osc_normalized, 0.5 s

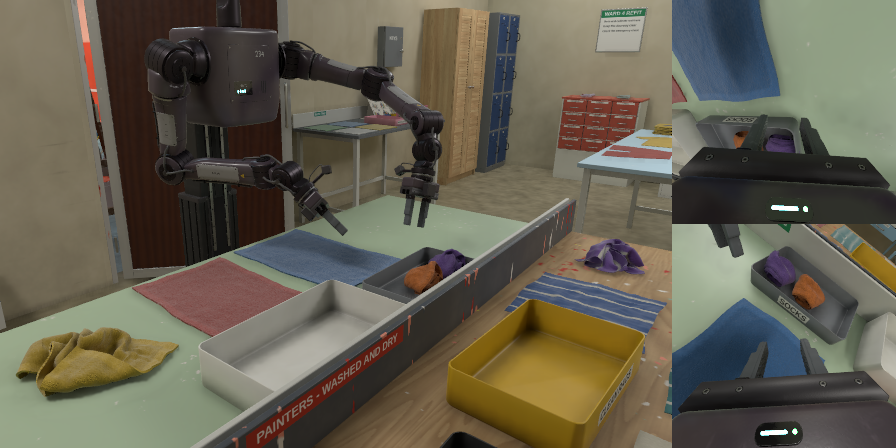R 495 -26 116, 72 23 -65, 56 -74 36, 46. L 601 172 109, 5 -33 -94, 26 91 -31, 46. Base. Camera 1298 -1048 562, -60 74 -31, 78 63 0

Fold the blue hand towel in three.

[0.121, -0.195, -0.002, -0.478, 0.172, 0.062, 0.16, -0.037, -0.116, -0.038, 0.138, -0.006, -0.506, 0.16, 0.000, 0.000, 0.000]
